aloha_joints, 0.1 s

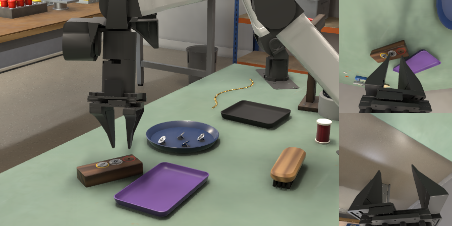R joints 0 26 74 81 89 3, 398 -294 119, -1 2 -100, 5 100 2, 75. L joints 10 43 60 76 106 87, 510 227 53, 7 27 -96, -97 23 -1, 26. Camera 535 1170 448, -11 -93 -34, -99 12 -1
[0.173, 0.748, 1.044, 1.323, 1.854, 1.512, 0.35, -0.001, 0.445, 1.291, 1.420, 1.546, 0.048, 1.00]

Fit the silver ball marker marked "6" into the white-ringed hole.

[0.116, 0.693, 1.005, 1.416, 1.662, 1.463, 0.35, -0.001, 0.445, 1.291, 1.420, 1.546, 0.048, 1.00]
